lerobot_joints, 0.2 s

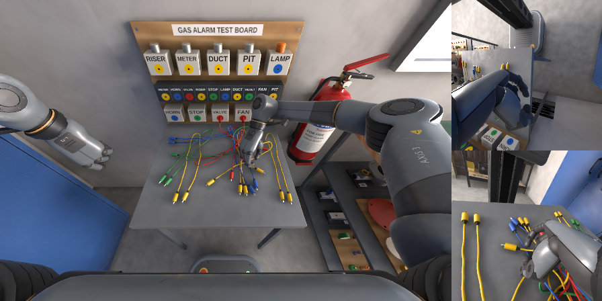R joints 82 46 -102 68 -43 86 75, 487 -114 783, -18 -19 -96, -71 71 -1, 9, tips 17 29 107, 26 64 109, 6 43 75, -13 40 67. L joints 89 126 -90 125 -69 70 57, 407 372 945, 62 31 -73, 44 63 64, 6, tips 17 -30 107, 25 -62 109, 6 -44 75, -13 -40 67. Torso joints 531. Base. Head 0 50. Camera 127 0 1281, 65 0 -76, 0 -100 0
{"right_j1.pos": 82.4, "right_j2.pos": 46.3, "right_j3.pos": -101.6, "right_j4.pos": 68.3, "right_j5.pos": -42.5, "right_j6.pos": 86.0, "right_j7.pos": 75.3, "right_grip.pos": 9, "right_thumb_x.pos": 17.4, "right_thumb_y.pos": 28.5, "right_thumb_z.pos": 107.4, "right_index_x.pos": 25.5, "right_index_y.pos": 64.0, "right_index_z.pos": 109.0, "right_middle_x.pos": 5.6, "right_middle_y.pos": 43.5, "right_middle_z.pos": 74.8, "right_ring_x.pos": -13.1, "right_ring_y.pos": 40.4, "right_ring_z.pos": 66.6, "left_j1.pos": 89.2, "left_j2.pos": 126.2, "left_j3.pos": -90.1, "left_j4.pos": 125.2, "left_j5.pos": -69.4, "left_j6.pos": 69.7, "left_j7.pos": 57.2, "left_grip.pos": 7, "left_thumb_x.pos": 17.3, "left_thumb_y.pos": -30.0, "left_thumb_z.pos": 107.3, "left_index_x.pos": 25.3, "left_index_y.pos": -62.3, "left_index_z.pos": 108.9, "left_middle_x.pos": 5.6, "left_middle_y.pos": -43.6, "left_middle_z.pos": 74.9, "left_ring_x.pos": -13.1, "left_ring_y.pos": -40.1, "left_ring_z.pos": 66.9, "t1.pos": 530.7, "forward.pos": 0.0, "left.pos": 0.0, "turn_left.pos": 0.0, "pan.pos": -0.1, "tilt.pos": 49.8}

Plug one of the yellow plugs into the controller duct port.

{"right_j1.pos": 79.6, "right_j2.pos": 52.8, "right_j3.pos": -99.6, "right_j4.pos": 76.0, "right_j5.pos": -41.8, "right_j6.pos": 78.4, "right_j7.pos": 76.8, "right_grip.pos": 3, "right_thumb_x.pos": 17.9, "right_thumb_y.pos": 31.5, "right_thumb_z.pos": 106.9, "right_index_x.pos": 25.5, "right_index_y.pos": 61.5, "right_index_z.pos": 108.0, "right_middle_x.pos": 5.6, "right_middle_y.pos": 43.5, "right_middle_z.pos": 73.9, "right_ring_x.pos": -13.2, "right_ring_y.pos": 40.5, "right_ring_z.pos": 66.5, "left_j1.pos": 89.2, "left_j2.pos": 126.3, "left_j3.pos": -90.1, "left_j4.pos": 125.3, "left_j5.pos": -69.5, "left_j6.pos": 69.6, "left_j7.pos": 57.3, "left_grip.pos": 7, "left_thumb_x.pos": 17.9, "left_thumb_y.pos": -29.4, "left_thumb_z.pos": 107.5, "left_index_x.pos": 25.4, "left_index_y.pos": -62.2, "left_index_z.pos": 108.9, "left_middle_x.pos": 5.6, "left_middle_y.pos": -43.5, "left_middle_z.pos": 74.3, "left_ring_x.pos": -13.2, "left_ring_y.pos": -39.9, "left_ring_z.pos": 66.3, "t1.pos": 530.7, "forward.pos": 0.0, "left.pos": 0.0, "turn_left.pos": 0.0, "pan.pos": -0.1, "tilt.pos": 49.8}
